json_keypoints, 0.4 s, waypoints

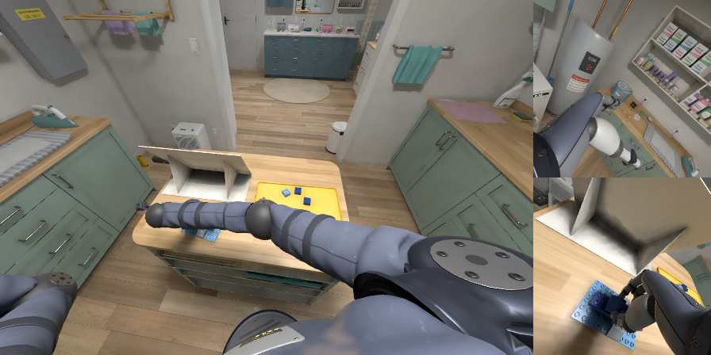R 573 95 62, -1 0 -100, 77 -64 -1, 16, tips 17 25 124, 16 66 125, 7 45 63, -10 43 56, -22 42 51. L 414 561 569, 89 35 -29, 38 -93 4, 96, tips 15 12 123, 21 -106 124, 4 -106 125, -13 -107 122, -28 -104 102. Base. Head -23 47. Camera 123 -30 706, 63 -26 -74, -38 -92 0
{"right": {"points": [574.8, 94.2, 181.8, 559.6, 106.3, 62.1, 587.1, 83.3, 61.6], "thumb": [16.6, 24.5, 124.3], "index": [15.7, 65.5, 125.4], "middle": [6.6, 45.3, 62.6], "ring": [-10.0, 43.2, 55.8], "little": [-22.1, 42.1, 50.6]}, "left": {"points": [306.9, 519.6, 604.3, 435.5, 507.8, 571.4, 391.8, 615.1, 566.6], "thumb": [15.0, 12.0, 123.1], "index": [21.1, -105.7, 124.2], "middle": [4.0, -106.2, 125.3], "ring": [-12.5, -106.9, 121.5], "little": [-28.1, -104.4, 102.2]}, "base": [0.0, 0.0, 0.000], "head": [-0.395, 0.826]}

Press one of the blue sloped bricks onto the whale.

{"right": {"points": [574.7, 94.0, 180.3, 565.6, 101.8, 60.4, 581.5, 88.3, 60.2], "thumb": [17.6, 40.5, 120.3], "index": [17.0, 50.1, 120.8], "middle": [6.7, 44.5, 63.3], "ring": [-10.1, 43.4, 55.6], "little": [-21.4, 41.3, 51.3]}, "left": {"points": [307.0, 519.0, 604.5, 435.6, 507.2, 571.6, 392.0, 614.5, 566.9]}}
